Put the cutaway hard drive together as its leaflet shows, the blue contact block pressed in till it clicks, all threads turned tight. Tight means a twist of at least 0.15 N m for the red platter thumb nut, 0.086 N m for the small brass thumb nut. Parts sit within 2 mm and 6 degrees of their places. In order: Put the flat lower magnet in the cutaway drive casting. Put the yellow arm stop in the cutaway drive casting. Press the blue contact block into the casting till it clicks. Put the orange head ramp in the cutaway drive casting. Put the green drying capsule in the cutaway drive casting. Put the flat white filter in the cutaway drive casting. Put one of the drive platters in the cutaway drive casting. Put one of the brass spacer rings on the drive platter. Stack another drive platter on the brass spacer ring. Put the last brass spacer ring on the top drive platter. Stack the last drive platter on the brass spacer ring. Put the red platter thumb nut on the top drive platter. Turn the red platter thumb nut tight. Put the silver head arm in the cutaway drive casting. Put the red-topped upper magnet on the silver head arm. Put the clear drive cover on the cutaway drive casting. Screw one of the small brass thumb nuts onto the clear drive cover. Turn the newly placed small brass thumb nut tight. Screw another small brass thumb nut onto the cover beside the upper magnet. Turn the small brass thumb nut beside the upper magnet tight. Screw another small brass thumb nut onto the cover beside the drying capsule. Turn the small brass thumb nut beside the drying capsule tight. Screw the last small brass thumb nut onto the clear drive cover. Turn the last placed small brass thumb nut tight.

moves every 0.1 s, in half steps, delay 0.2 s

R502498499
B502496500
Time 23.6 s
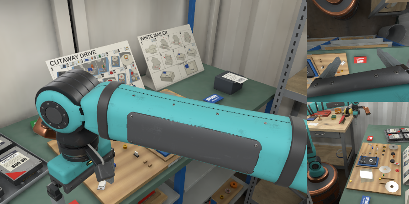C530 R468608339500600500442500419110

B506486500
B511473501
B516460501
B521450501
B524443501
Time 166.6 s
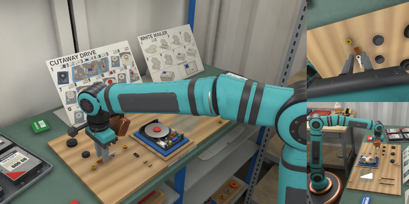C530 R458653417500600500431500572025

hold
R503498500500500500494
R503498500
hold
R503498500500500500494
hold
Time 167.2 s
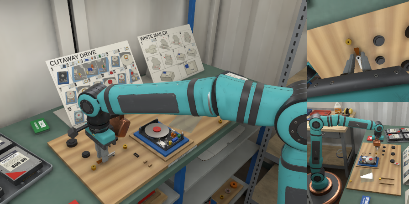C530 R458653417500600500431500572019

R503498500500500500495
hold
R500498500500500500495
R500492500
R501480499
R507462501
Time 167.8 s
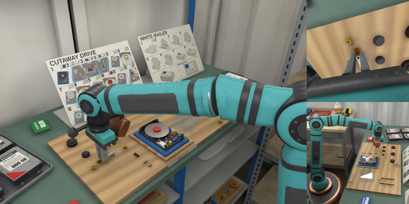C530 R458653417500600500431500572014

R517442505
R543440513
R574452527
R601472536
R615484541
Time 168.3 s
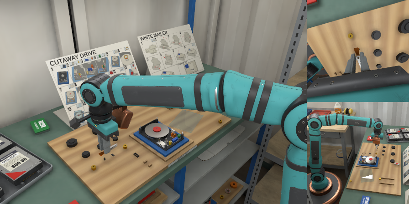C530 R464643419500600500431500572014

R621492541
R623494543
R623494543
R621494544
R615496541
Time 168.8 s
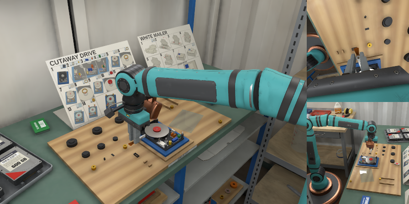C530 R490641429499600500431500572014

R605500537
R583504526
R553510517
R526510508
R509508503
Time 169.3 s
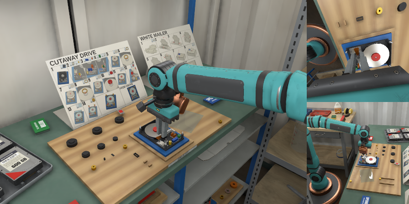C530 R511641436500600500431500572014

R503504500
hold
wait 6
R500498497
hold
hold
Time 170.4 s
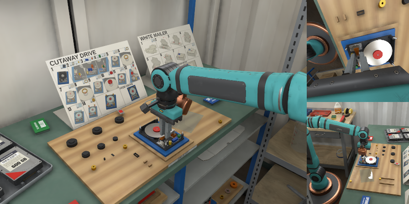C530 R512643437500600500431500572014

hold
R503500497
R503504497
R503506497
R501504499
R501506499
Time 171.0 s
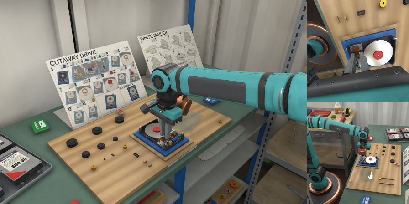C530 R512644437500600500431500572014

R501508499
R501510499
R501510499
R501510499
R501508499
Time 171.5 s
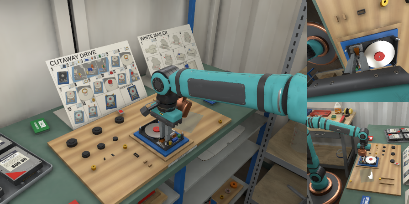C530 R512646437500600500431500572014

hold
hold
hold
R501498499500500500510
R501498499500500500504
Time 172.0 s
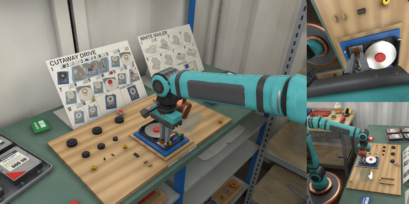C530 R512647437500600500431500572014

R497496503
R494480506
R486464517501502501500
R466460545501506501500
R442472572500510500534
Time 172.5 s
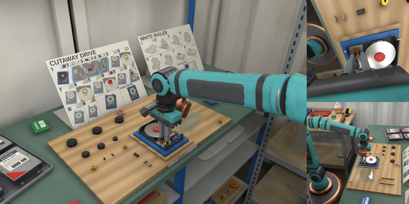C530 R510643439500600500431500573018

R424488593500514500500
R418500603500514500500
R418502604500514500500
R418504603500514500500
R417504602502516501500
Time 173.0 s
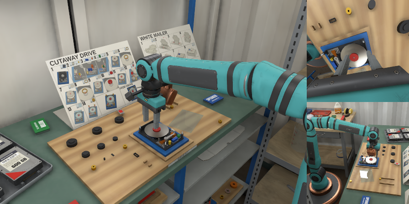C530 R495642458500600500438500578052

R417504603502516501500
R417504603502514501500
R417504601500514500500
R422510595502512501500
R432514583502512501500
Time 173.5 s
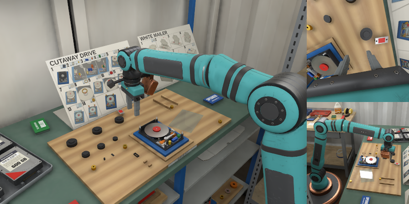C530 R476643481501600500447501585052

R456524555
R477526528
R493520508
R498508499
hold
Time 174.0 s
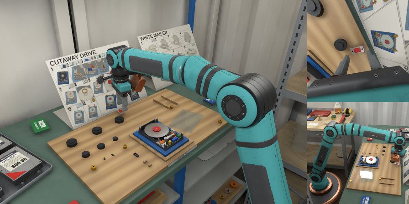C530 R467648493500600500452500588052

R502498496500502500500
hold
hold
hold
R497506496500498500500
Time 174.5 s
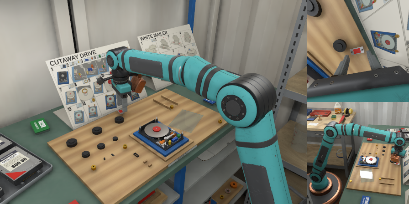C530 R467648493500600500453500588052

R498516495
R498520495
R500514496
R499508497
hold
R501502498
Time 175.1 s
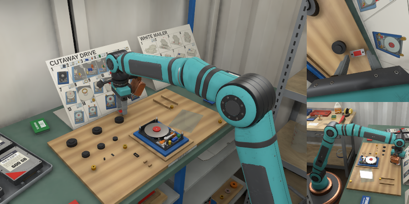C530 R466652493500600500452500588052

R501498498
R501498498500500500494
hold
R501498498500500500494
R501496498
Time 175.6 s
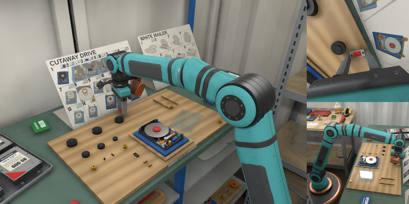C530 R466653493500600500452500588041

R501496498500500500494
hold
R501492498
R501480498
R502462496
R503440495
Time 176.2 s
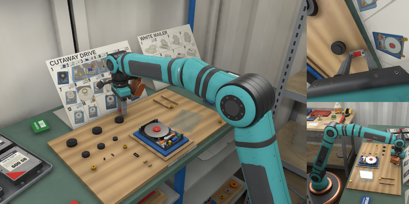C530 R466652493500600500452500588041

R514432478502498501500
R535436453502494501500
R556454426500490500500
R569474410500488500500
R573490403498488499500
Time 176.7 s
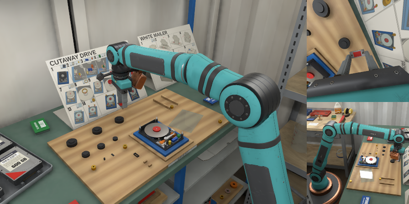C530 R470640488500600501450500587041

R575496400500488500500
R576494399500486500500
R576494399500486500500
R577494400498486499500
R575494401498488499500
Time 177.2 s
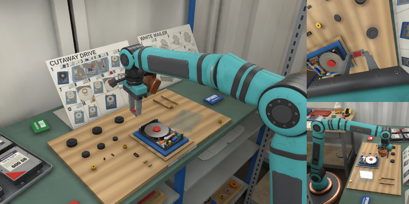C530 R486638467500600501442499581041

R575494401500488500500
R576494402500488500500
R572500406500488500500
R563506417498488499500
R547514438
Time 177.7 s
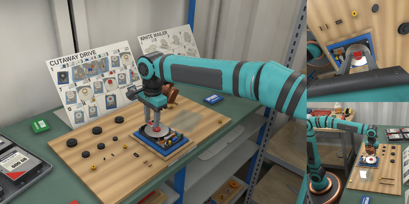C530 R503638445500600501434499575041

R527520465
R511518486
R503512497
hold
hold
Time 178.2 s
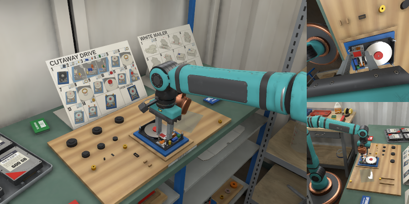C530 R511642435500600500431500572041

hold
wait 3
R500500500499498501500
R499504501497498503500
R499506501
R500504500499500501500
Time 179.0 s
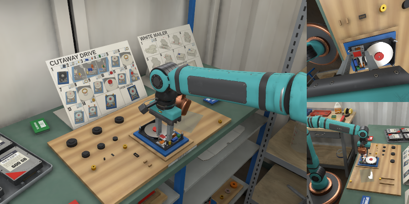C530 R511642435499600499430500572041

R501502499
R501502499
R501508499
R501512499
R501514499
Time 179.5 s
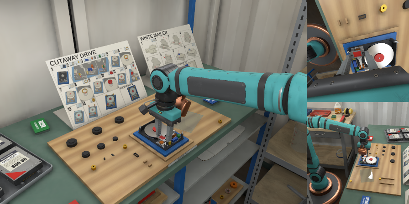C530 R511644435499600498430500572041

R501510499
R501508499
R501506499
hold
hold
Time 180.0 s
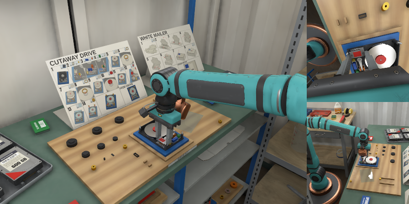C530 R511647435499600498430500572041

hold
R501498499500500500510
R501498499500500500503
R501488501
R504470504
R515456522500496500500
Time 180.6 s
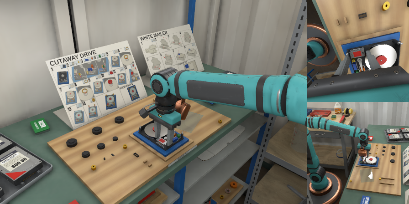C530 R511647435499600498430500572044

R535458550500490500500
R552472581500484500540
R563490601501482499540
R566500606503480500540
R568504608503480500534
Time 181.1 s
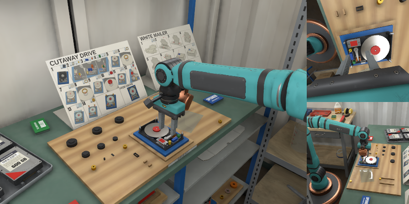C530 R518640448499600498425500566076

R568506607503480500500
R570508607503480498500
R563516600503480498500
R556526585503484498500
R539534561502488499500
